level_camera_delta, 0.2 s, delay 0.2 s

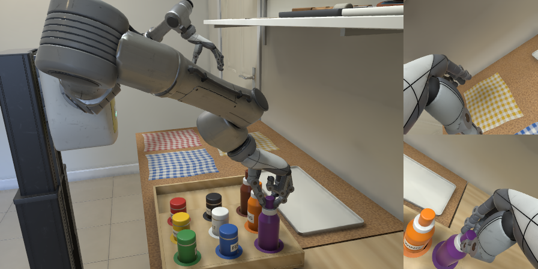R 140 404 718, 3 100 5, 99 -4 11, 10, tips 16 36 134, 26 61 135, 6 64 135, -11 47 60. L 11 195 1437, 0 100 0, -97 0 -26, 104, tips 9 10 133, 25 -112 135, 6 -113 135, -11 -113 131. Base. Camera 568, -1 32 95, 100 4 0

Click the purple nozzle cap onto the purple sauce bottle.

R500500500500500500504t500498499i500502500m501502500r500500500 L500500500500500500500 B500500500
